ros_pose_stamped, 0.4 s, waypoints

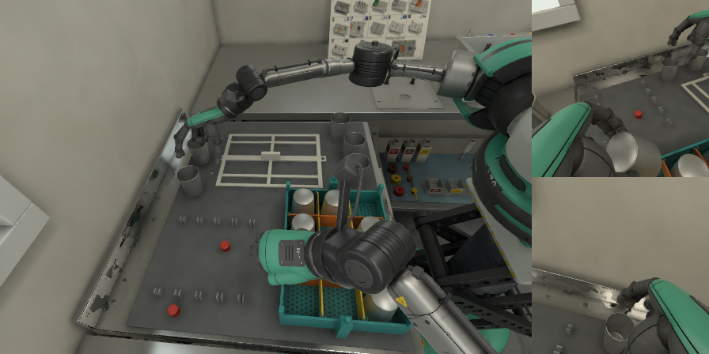R 776 -80 158, 19 41 -89, 98 -14 14, 82, tips 15 -2 124, 24 95 125, 7 95 125, -10 40 66, -21 39 60. L 548 166 180, -3 -44 -90, -100 -3 5, 44, tips 15 -16 124, 24 -75 125, 6 -75 125, -10 -43 56, -22 -41 51. Base. Camera 533 397 624, 11 -66 -74, -99 -9 -7
right_pose: {position: {x: 0.7762, y: -0.0797, z: 0.1576}, orientation: {x: -0.724, y: -0.650, z: -0.212, w: 0.092}}
right_gripper: {position: 0.0823}
right_thumb: {thumb_x: 0.0145, thumb_y: -0.0021, thumb_z: 0.1243}
right_index: {index_x: 0.0240, index_y: 0.0951, index_z: 0.1254}
right_middle: {middle_x: 0.0066, middle_y: 0.0954, middle_z: 0.1252}
right_ring: {ring_x: -0.0100, ring_y: 0.0400, ring_z: 0.0660}
right_little: {little_x: -0.0211, little_y: 0.0392, little_z: 0.0596}
left_pose: {position: {x: 0.5482, y: 0.1656, z: 0.1803}, orientation: {x: 0.703, y: -0.674, z: 0.146, w: 0.172}}
left_gripper: {position: 0.0443}
left_thumb: {thumb_x: 0.0154, thumb_y: -0.0156, thumb_z: 0.1244}
left_index: {index_x: 0.0236, index_y: -0.0752, index_z: 0.1253}
left_middle: {middle_x: 0.0060, middle_y: -0.0747, middle_z: 0.1255}
left_ring: {ring_x: -0.0100, ring_y: -0.0427, ring_z: 0.0561}
left_little: {little_x: -0.0216, little_y: -0.0415, little_z: 0.0514}
base: {forward: 0.0000, left: 0.0000, turn_left: 0.000}

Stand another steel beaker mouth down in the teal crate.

right_pose: {position: {x: 0.8288, y: -0.0908, z: 0.1097}, orientation: {x: -0.691, y: -0.697, z: -0.134, w: -0.135}}
right_gripper: {position: 0.0817}
right_thumb: {thumb_x: 0.0146, thumb_y: -0.0027, thumb_z: 0.1243}
right_index: {index_x: 0.0238, index_y: 0.0947, index_z: 0.1253}
right_middle: {middle_x: 0.0065, middle_y: 0.0947, middle_z: 0.1251}
right_ring: {ring_x: -0.0101, ring_y: 0.0400, ring_z: 0.0658}
right_little: {little_x: -0.0212, little_y: 0.0392, little_z: 0.0595}
left_pose: {position: {x: 0.5144, y: 0.2067, z: 0.1425}, orientation: {x: 0.705, y: -0.710, z: 0.002, w: 0.004}}
left_gripper: {position: 0.0299}
left_thumb: {thumb_x: 0.0170, thumb_y: -0.0378, thumb_z: 0.1203}
left_index: {index_x: 0.0222, index_y: -0.0641, index_z: 0.1233}
left_middle: {middle_x: 0.0060, middle_y: -0.0629, middle_z: 0.1224}
left_ring: {ring_x: -0.0102, ring_y: -0.0429, ring_z: 0.0558}
left_little: {little_x: -0.0209, little_y: -0.0407, little_z: 0.0522}
base: {forward: 0.0001, left: 0.0000, turn_left: 0.000}
